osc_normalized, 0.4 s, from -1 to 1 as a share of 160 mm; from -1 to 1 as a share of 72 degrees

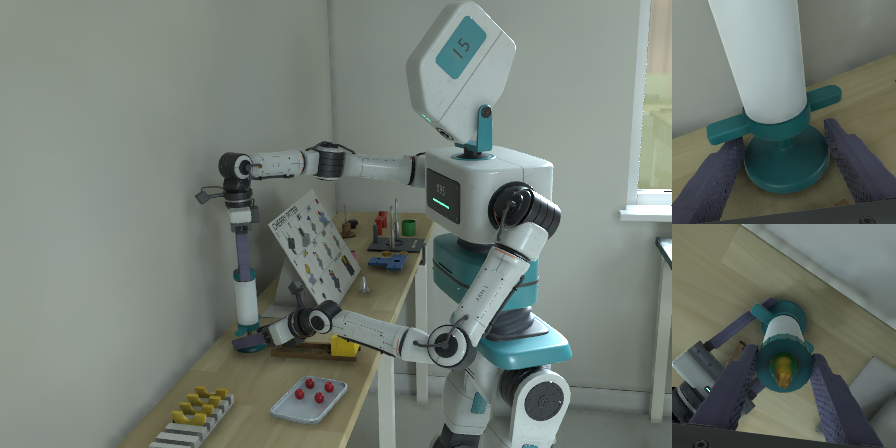R 604 -121 194, -1 0 -100, -5 -100 0, 52. L 603 -120 22, 61 -68 -40, -75 -66 -1, 79. Base. Camera 747 1501 739, -22 -94 -26, -97 24 -4

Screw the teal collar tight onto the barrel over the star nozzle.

[0.003, -0.005, 0.001, 0.000, 0.001, 0.008, -0.01, 0.000, 0.000, 0.000, 0.000, 0.000, 0.000, -0.04, 0.000, 0.000, 0.000]
